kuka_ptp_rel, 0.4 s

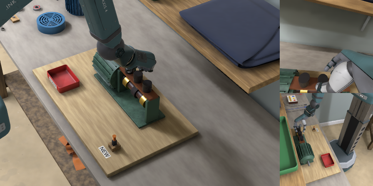R joints 3 60 104 -26 44, 653 1 1041, 24 40 -88, 80 -60 -6, 24, tips 15 20 124, 15 73 125, 6 43 74. Torso joints 937. Camera -200 -739 1979, 56 48 -68, 67 -74 3

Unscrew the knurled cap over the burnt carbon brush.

PTP_REL {A1 -0.02, A2 3.54, A3 -2.31, A4 -1.10, A5 0.46}
GRIP(23.3)
